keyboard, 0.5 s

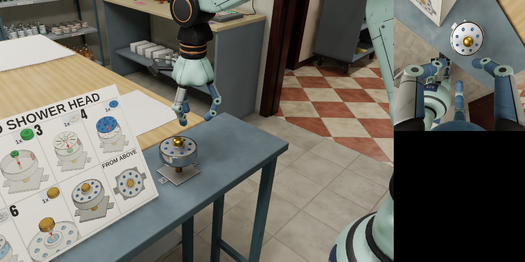R -6 387 701, -1 100 0, 56 0 83, 55, tips 0 -35 147, 31 18 146, -31 18 146. Base. Camera 590, 1 53 85, 100 -1 0

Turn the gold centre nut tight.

> d2 r1 s2
